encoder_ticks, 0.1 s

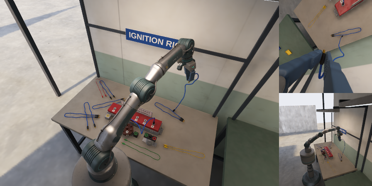R joints 40 48 30 -16 92 26, 547 -521 510, -6 -31 -95, 92 36 -17, 12. Torso joints 266. Base. Camera -274 -226 1179, 70 4 -71, 7 -100 2
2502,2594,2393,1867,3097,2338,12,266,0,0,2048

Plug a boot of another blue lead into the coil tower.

2478,2576,2358,1772,3104,2319,0,266,0,0,2048
